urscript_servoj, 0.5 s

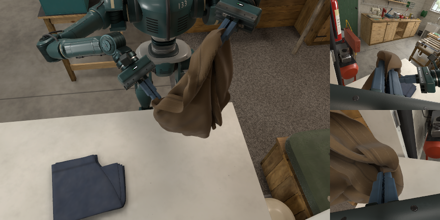R joints 89 47 -66 109 -107 58 39, 555 -89 490, 66 55 -51, 53 -82 -19, 2. L joints 145 45 -114 100 -67 28 17, 534 79 674, 70 -66 -27, -68 -73 0, 4. Torso joints 502. Base. Camera 1025 -117 1086, -57 7 -82, 12 99 0
servoj([1.5571, 0.8149, -1.1557, 1.9022, -1.8705, 1.0042, 0.6894]) # right
rq_move(251) # right
servoj([2.5234, 0.7773, -1.9835, 1.7419, -1.1699, 0.4861, 0.2884]) # left
rq_move(245) # left
set_torso([0.502])
set_base([0.000, 0.000, 0.0000])

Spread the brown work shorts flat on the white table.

servoj([1.7713, 0.7207, -1.1349, 1.6525, -1.5566, 1.3816, 0.4089]) # right
rq_move(255) # right
servoj([2.3293, 0.8660, -1.7877, 1.6947, -0.9572, 0.5816, -0.0829]) # left
rq_move(241) # left
set_base([0.000, 0.000, 0.0001])
